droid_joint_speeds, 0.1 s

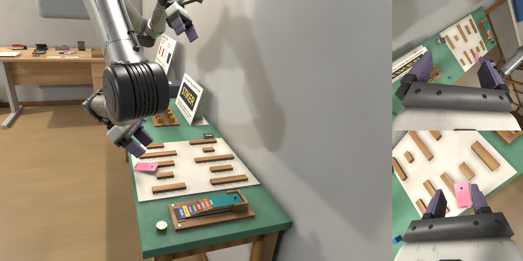R joints 21 49 -115 125 -33 -103 -41, 158 -260 72, 66 -29 -70, -49 -86 -10, 52. L joints 39 33 -50 141 51 -83 -136, 362 35 372, 29 -61 -74, -67 -68 30, 94. Torso joints 529. Base. Camera 84 -975 465, 29 86 -42, 95 -29 6

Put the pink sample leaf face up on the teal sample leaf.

[-0.02, -0.02, 0.01, -0.06, 0.00, 0.03, 0.02, 0.45, 0.00, 0.00, 0.00, 0.00, 0.00, 0.00, 0.00, 0.00, 0.000, 0.000, 0.000, 0.00]
